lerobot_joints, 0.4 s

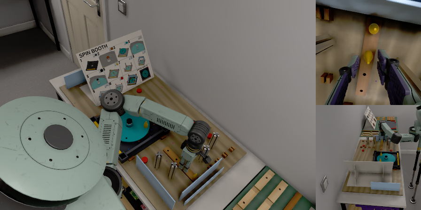R joints -56 108 76 121 68 92 11, 611 -57 65, 0 0 -100, -98 -19 0, 37. Torso joints 610. Base. Camera 108 -318 1023, 48 47 -74, 77 -63 9
{"j1.pos": -55.9, "j2.pos": 107.6, "j3.pos": 76.3, "j4.pos": 121.3, "j5.pos": 68.1, "j6.pos": 92.2, "j7.pos": 11.3, "grip.pos": 31, "t1.pos": 610.1, "forward.pos": 0.0, "left.pos": 0.0, "turn_left.pos": 0.0}

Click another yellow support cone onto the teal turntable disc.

{"j1.pos": -55.8, "j2.pos": 106.2, "j3.pos": 79.1, "j4.pos": 122.9, "j5.pos": 70.7, "j6.pos": 90.3, "j7.pos": 10.3, "grip.pos": 31, "t1.pos": 610.2, "forward.pos": -0.1, "left.pos": 0.1, "turn_left.pos": 0.0}
